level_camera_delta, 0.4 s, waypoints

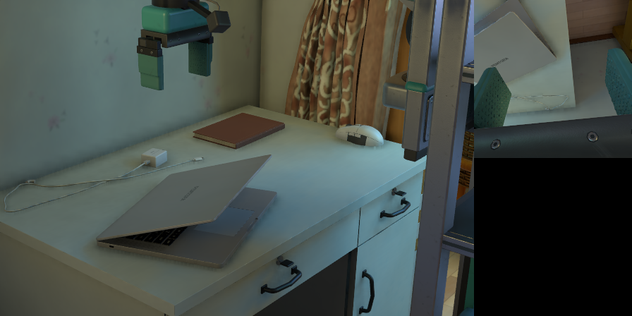R -86 307 1156, 0 100 0, -62 0 -78, 94. Camera 690, 1 36 93, 100 -1 0

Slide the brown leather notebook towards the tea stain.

R500509500
